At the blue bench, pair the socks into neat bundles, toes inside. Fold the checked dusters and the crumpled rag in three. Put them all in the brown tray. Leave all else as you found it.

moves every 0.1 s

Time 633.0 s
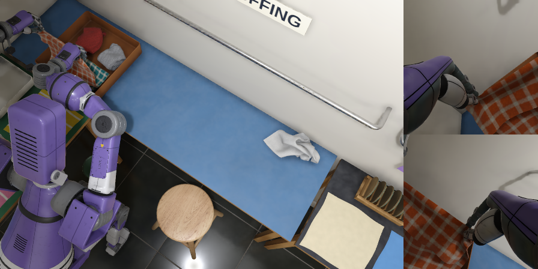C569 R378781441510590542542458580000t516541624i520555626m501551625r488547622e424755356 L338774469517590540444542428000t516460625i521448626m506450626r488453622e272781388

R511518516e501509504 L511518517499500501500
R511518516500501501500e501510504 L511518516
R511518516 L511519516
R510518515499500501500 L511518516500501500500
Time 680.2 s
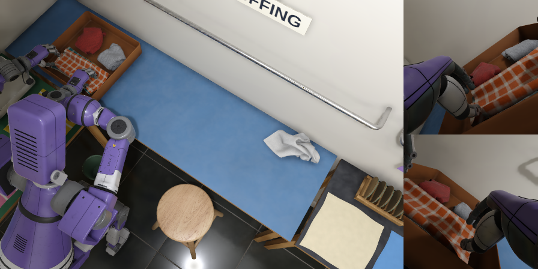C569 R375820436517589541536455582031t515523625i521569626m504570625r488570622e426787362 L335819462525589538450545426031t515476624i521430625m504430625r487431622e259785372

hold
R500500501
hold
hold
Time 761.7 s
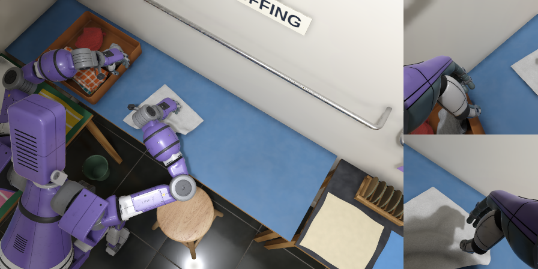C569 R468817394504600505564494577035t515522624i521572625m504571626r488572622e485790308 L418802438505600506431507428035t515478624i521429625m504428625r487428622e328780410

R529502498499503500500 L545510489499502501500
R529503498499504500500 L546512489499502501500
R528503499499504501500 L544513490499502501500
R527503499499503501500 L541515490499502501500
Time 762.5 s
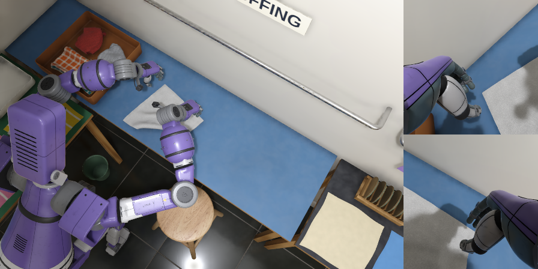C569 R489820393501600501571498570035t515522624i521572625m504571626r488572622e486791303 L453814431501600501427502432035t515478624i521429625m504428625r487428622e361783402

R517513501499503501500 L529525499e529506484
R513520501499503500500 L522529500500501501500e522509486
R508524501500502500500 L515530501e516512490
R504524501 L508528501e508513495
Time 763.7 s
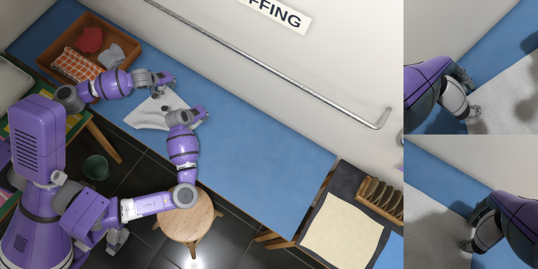C569 R495832393500600500574500567035t515522624i521572625m504571626r488572622e486795302 L463831430500600500426500433035t515478624i521429625m504428625r487428622e372789395

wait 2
R500501500 L500501500
R500502500 L500502500
R500504500 L500503500
R500504500 L500503500
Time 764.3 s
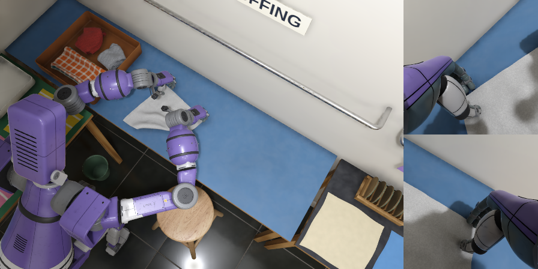C569 R495833393500600500574499567035t515522624i521572625m504571625r488572622e486796302 L463832430500600500426500433035t515478624i521429625m504428625r487428622e372790395

R500504500 L500503500
R500505500m500501500 L500503500
L500504500
L500504500
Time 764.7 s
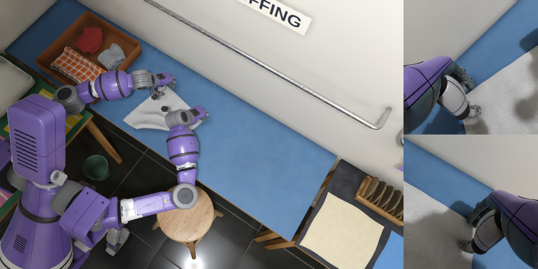C569 R495833394501600501574499567035t515522624i521572625m504571625r488572622e486796302 L463833430500600500426500433035t515478624i521429625m504428625r487428622e372790395

R500504500 L500504501
L500504501
Lt500501500
L500504500
Rt499500500
hold
Rt500503500i500497500m500497500r500496500 Lt500498500i500503500m500503500r500504500
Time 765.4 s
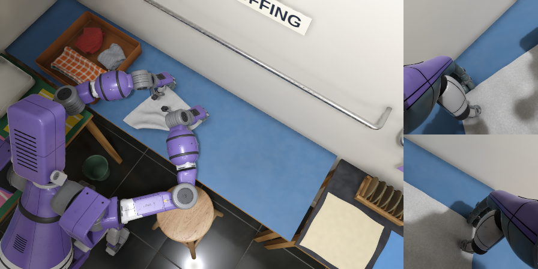C569 R495833394501600501574499567035t515522624i521572625m504572625r488572622e486796302 L463833430500600500426500433034t515478624i521429625m504428625r487428622e372791395

R501504501t500505500i500495500m500495500r500494500 L502504502t500496500i500504500m500505500r500506500
R502504502i500495500r500494500 L503504503i500504500
R503504502t500505500i500495500m500495500r500494500 L503504503i500504500m500505500r500506500
R503505503t500505500i500495500m500495500r500494500 L503504503t501495500i500504500m500505500r500506500
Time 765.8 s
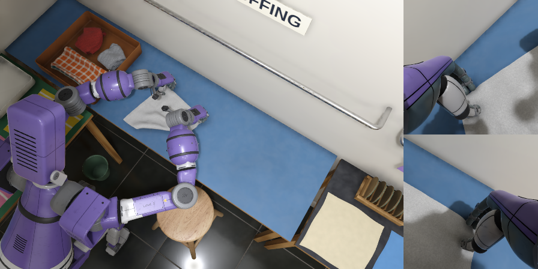C569 R496833394501600500574499567027t515525625i521567625m504567625r488565622e486796302 L464833431500600500426499433029t514477624i521433625m504433625r487434622e373790394

R503505503t500505500i500495500r500494500 L503504503i500504500m500505500r500506500
R503504503t500506500i500495500m500495500r500494499 L503504504t501495500i500505500m500505500r500506500
R503504503t500506500i500494500m500495500r500494499 L503503504t500494500i500505500m500505500r500506500
R503505503t500506500i500494500r500494500 L503504503i500505500m500505500r500506500
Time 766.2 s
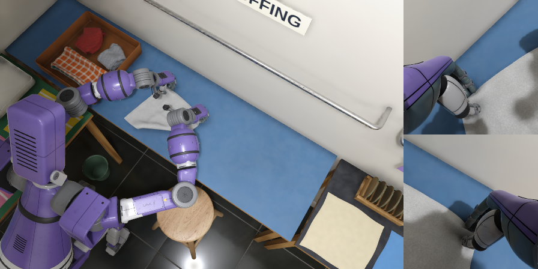C569 R497833395500600500574499567017t515529625i521561626m504560625r488558621e486796303 L464833432499600500426499433020t515474625i521439625m504440625r487442622e375790393

R503505503t500507499i500494499m500495500r500495500 L504504503t500493500i500505500m500505500r500506500
R504504503t500507499i500494499m500496500r500495500 L504503504t501493500i500505500m500505500r500506500
R504504503t501507499i500494500m500496500r500495500 L504504504t501498500i500505500m500505500r500506500
R503504502m500496500r500495500 L503504504i500505500m500505500r500506499
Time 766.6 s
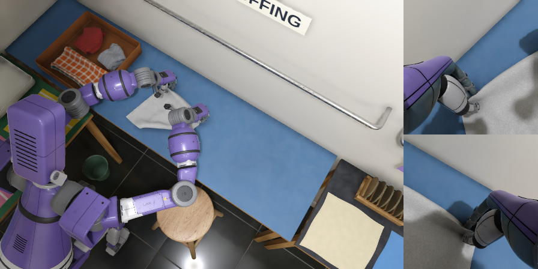C569 R498833396500600500574499567005t515535625i521554625m504555625r487551622e485796304 L466833433500600500426499433010t514470625i521445625m504446625r487449622e377790391

R502505501t500506500i500502500m500496501r500496500 Li500505500m500505500
R502505501t500501500m500496501 L501503502i500505499m500505500
Rm500495500 Lt500498499i500506499m500505500
Rt501505499i500499500m500499499 Lt501487497i499505498m500502498
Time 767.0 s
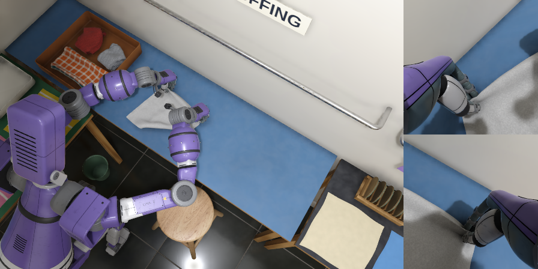C569 R498833396500600501574499567004t515534625i521555625m504552626r487548622e485796304 L466833433500600500426500433007t515472625i521450625m504451626r487453621e378789391

Rt502521493i499490497m500496497 Lt502472491i499511495m501505496
Rt504534485i499483493m501492495 Lt505461483i498518491m501508494
Rt505540479i498479490m501489494 Lt505461482i498520490m501510495
R500499499 L500497500501500499500
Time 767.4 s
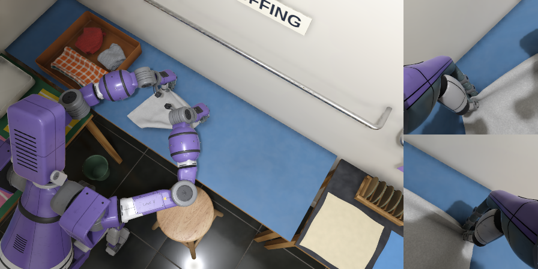C569 R499833396501600500574499567000t516538625i523552625m504551625r487547622e485796304 L466833433500600500426500433000t514466624i521451625m503452624r487453621e378789391

R499490499501500499500 L499489499503500498500t505462481i498521489m502510495e490492509
R499483498502500497500 L498482498503499497500t506461481i498523488m502512494e486488511
R498479497503499496500 L497479497503498496500
R496481497503499496500 L496480496503498496500
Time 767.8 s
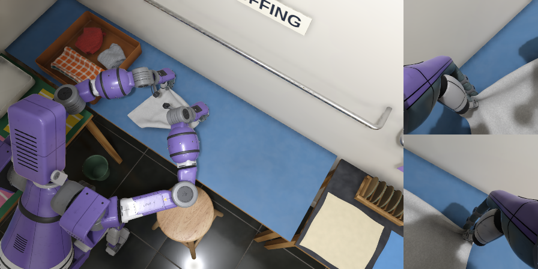C569 R498828396504600503574495568000t516539624i522553625m503550625r487547622e486794303 L466827432504600504427505432000t515465624i521451625m505452625r487453621e373786395

R496481498504498497500 L495481496504499496500
R495481497504498497500 L493481495504499496500
R495481496503498496500 L493481494503498497500
R496486497502499497500 L495486495502499498500
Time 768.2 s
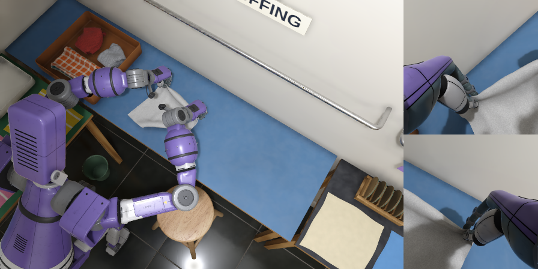C569 R496819394509599508571488569000t516539624i522553625m503550625r487547622e487792300 L463819431509599509429513431000t514465624i521450625m504452626r487453621e367783399

hold
hold
L500500500t506461480
hold
hold
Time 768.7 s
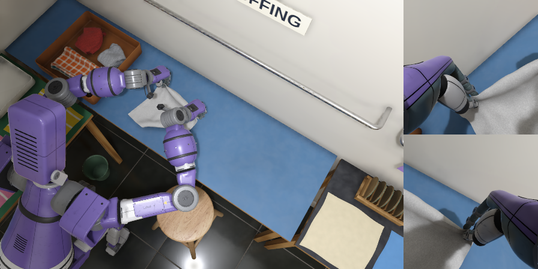C569 R496818394510599509571487569000t516539624i522553625m503550625r487547622e487792300 L463818430510599510429514431000t514465624i521450625m504452626r487453621e366783400

hold
hold
hold
hold
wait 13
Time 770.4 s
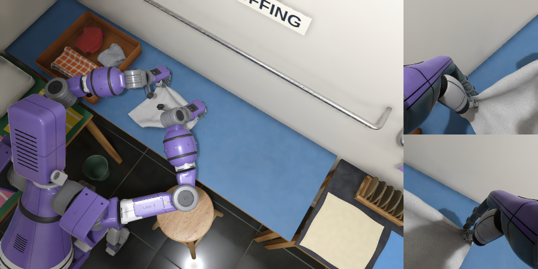C569 R496818394510599509571487569000t516539624i522553625m503550625r487547622e487792300 L463818430510599510429514431000t514465624i521450625m504452626r487453621e366783399

hold
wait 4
R497493498501499499500 L497493497501499499500
R495485496502499498500 L493485494502498498500
R492475494503498497500 L489476491503498497500
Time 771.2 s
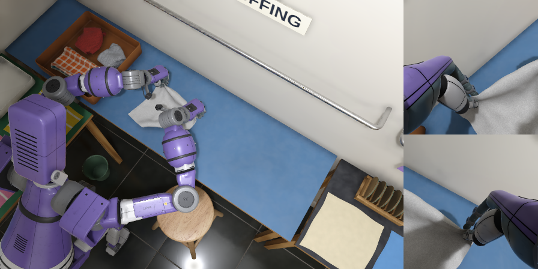C569 R495815394511599510570485570000t516539624i522553626m503550625r487547622e487791299 L462815429511599512430516430000t514465624i521450625m504452626r487453621e364782400

R490470493504498497500e502488493 L486471489503498496500e483485507
R488469491504498497500 L484469488503498496500e482482507
R487469491504498496500 L484469487503498496500
R487470491504497496500 L483471486504498497500
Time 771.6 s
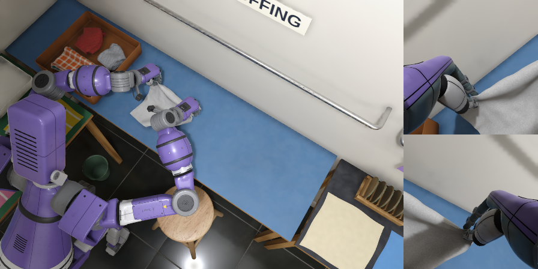C569 R490801390516597517567476571000t516539624i522554626m503551625r487547622e488787297 L455801424517597517434524429000t514465624i521450625m504452626r487453621e357776403

R486470491505497496500m502489494 L483470486504497497500
R486471491504496496500 L482471487504496497500m502513493
R485471491504496496500i497478489 L481472487504496496500
R485472491504496496500 L480472486504496496500
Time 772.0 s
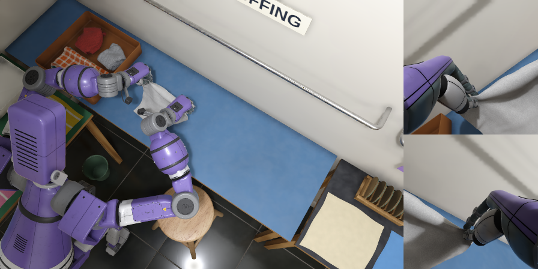C569 R484789387521595525561468572000t515539624i521554626m502550625r487547622e488784295 L447789418521595525439533428000t514465624i521450625m503451626r487453621e351771405

R484473491505496496500e500489495 L480472485504496496500i497524487e486483501
R484473491505496497500 L480472484505496497500
R484474490505496497500 L479475484505496497500
R483476490504496496500 L479476484505496497500
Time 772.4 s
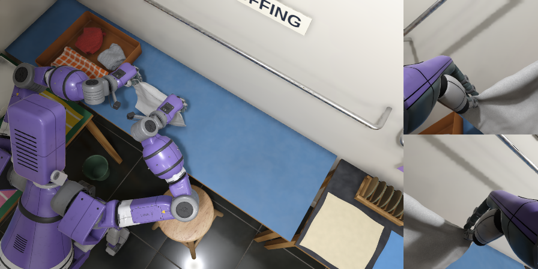C569 R478778383524591533555459573000t515540624i521554626m502550625r487547622e488780292 L439778412525591532445541427000t514464624i522450625m503451626r487453621e345764405

R483476489504496496500 L479476484505496497500
R483477489505496497500 L480477484504497497500
R484479489505497497500 L482480486504497497500e490486497
R487484492503499498500 L486484490504498498500
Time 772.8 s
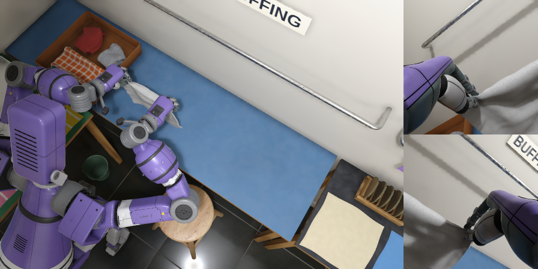C569 R472770379527588539550453572000t515540624i521554626m502550625r487547622e488777291 L432770407527588539450547427000t514464624i522450625m503451626r487453621e341759404

R490487494502500498500 L489487493503499498500
R494493497502500499500 L494493497
hold
R500500500
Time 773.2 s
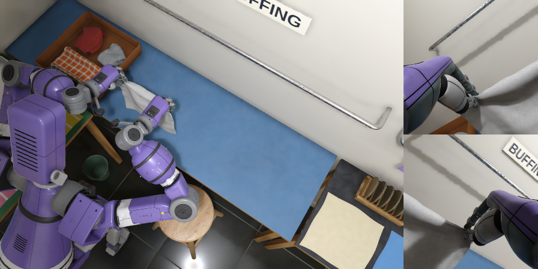C569 R469766378528586542549450571000t515540624i521554626m502550625r487547622e487776292 L429766405529587541452550428000t514464624i522450625m503451626r487453621e339757403

hold
hold
hold
hold
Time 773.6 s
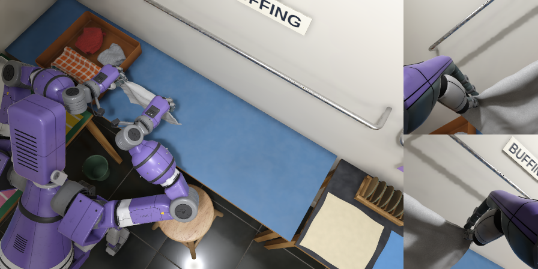C569 R469766378528587541549450571000t515540624i521554626m502550625r487547622e487776292 L429766405529587541452550428000t514464624i522450625m503451626r487453621e339757403

hold
hold
hold
hold
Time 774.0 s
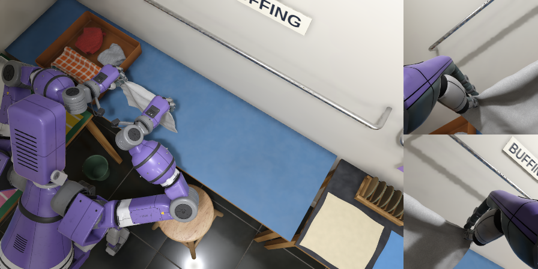C569 R469766378528587541549450571000t515540624i521554626m502550625r487547622e487776292 L429766405529587541452550428000t514464624i522450625m503451626r487453621e339757403

hold
hold
hold
R498505496499500500500 L497505496
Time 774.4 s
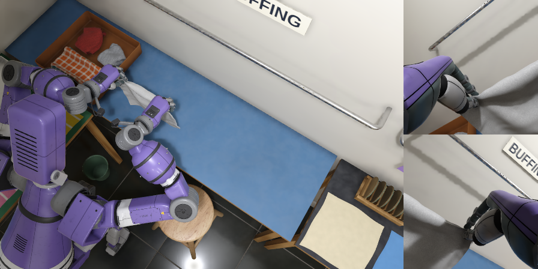C569 R469766378528587541549450571000t515540624i521554626m502550625r487547622e487776292 L429766405529587541452550428000t514464624i522450625m503451626r487453621e339757403

R496511493 L495510493500500501500
R495518493498500501500 L495517493499500502500
R497522495e501505490 L497523495498501502500
R500525499498500501500 L500526499
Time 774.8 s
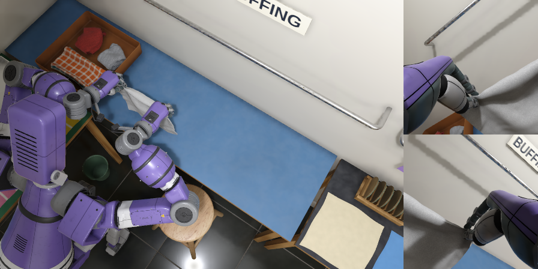C569 R467774375527588540550452572000t515540624i521554626m502550625r487547622e488778289 L427774403527588539450548428000t514464624i522450625m503451626r487453621e338760405

R502525502498500501500 L502525503498500501500e501510503
R506524509498500501500 L506523509
R509521514 L510521514499500501500
R512520518499500501500 L512521518499500501500
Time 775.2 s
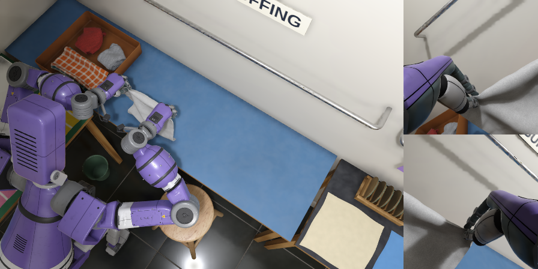C569 R470784379526589538550454573000t515540624i521554626m502550625r487547622e488781288 L430784407526589538449546427000t514464624i522450625m503451626r487453621e339765406

R513520518498500501500 L512519518498500501500
R512519517498500501500 L511519517498500501500
R511519516499500501500 L511519517498500501500
R511519516499500502500 L511519516498500501500e504508501
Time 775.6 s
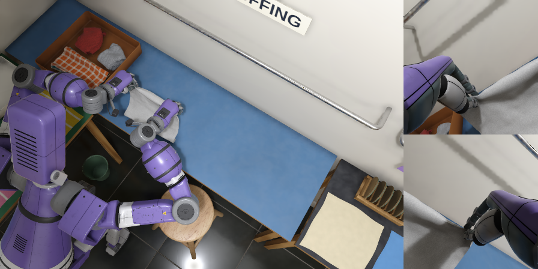C569 R475792386525590535551457574000t515540624i521554626m502550625r487547622e488785290 L435792414524590535449543425000t514464624i522450625m503451626r487453621e341770407

R511519516498500502500 L511519516498500501500
R511518517498500501500 L511518517499500501500
R511518517498500501500 L511518517499500501500
R511519516498500501500 L511518516498500501500
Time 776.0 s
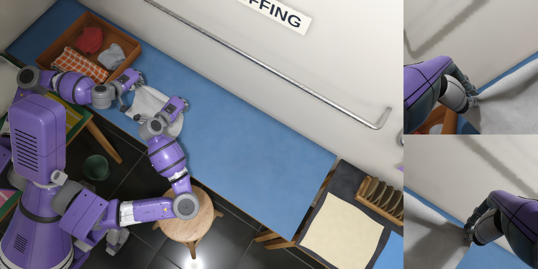C569 R479799393523592532552461576000t515540624i521554626m502550625r487547622e488789294 L439799420522592533448540424000t514464624i522451625m503451626r487453621e343774408

R511519516498500501500e499504507 L511518516498500501500
R512519516498500501500 L511519517498500501500
R511518516499500501500 L511519516498500501500
R511519516498500502500 L511520516498500501500
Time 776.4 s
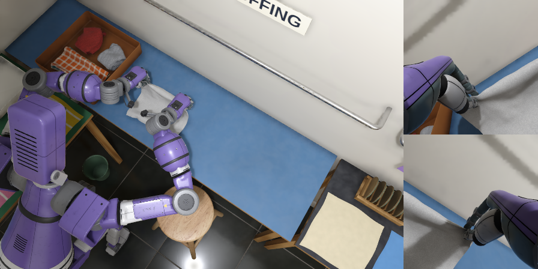C569 R484807399521593530553464577000t515540624i521554626m502550625r487547622e487791297 L444807427520593530447536423000t514464624i522451625m503451626r487453621e346778407

R511519516498500502500 L511519516498500501500
R511519517498500502500 L511519517497500502500e508508498
R511519516498500501500 L511518516e511504497
R511519516498500501500 L511519516498500501500
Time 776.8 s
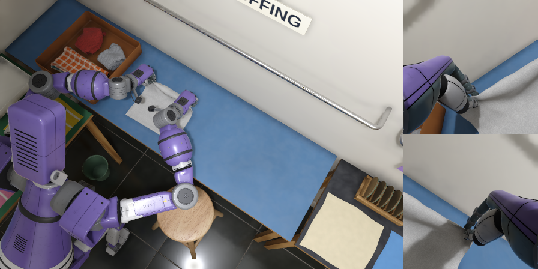C569 R489815406518595526554468578000t515540624i521554626m502550625r487547622e486794302 L448815434518595527446532422000t514464624i522451625m503451626r487453621e350782406

R512519516498500501500 L511519517498500501500
R511519517498500502500 L511519517497500502500
R512518517497500502500 L512518517497500502500
R511517517497500502500 L512518516497500502500
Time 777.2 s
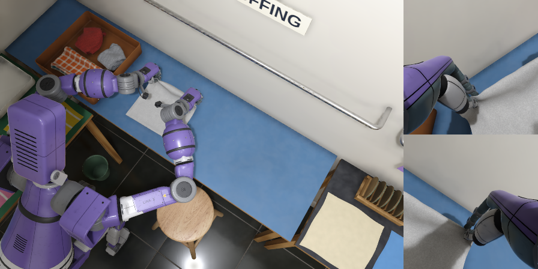C569 R493823413516596522554473579000t515540624i521554626m502550625r487547622e484796308 L453823440515596522445527421000t514465624i522451625m503451626r487453621e355785405

R511517517497500502500 L511518517497500502500
R511517516497500502500 L511516517497500502500
R510514515497500502500 L510513515498500501500
R508510512 L509509512498500501500
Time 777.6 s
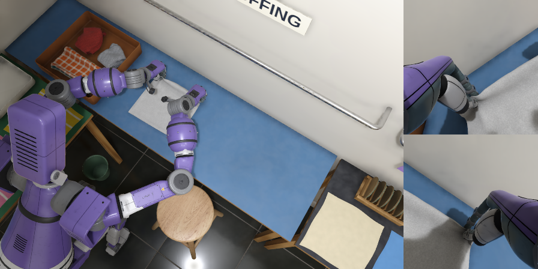C569 R497830419512598518555478581000t515540624i521554626m502550625r487547622e482798315 L458829447513597518445522420000t514465624i522451625m503451626r487453621e363789401

R506507509499500501500e496498511 L506507509498500501500
R504504505 L503504505
L501502502
hold
hold
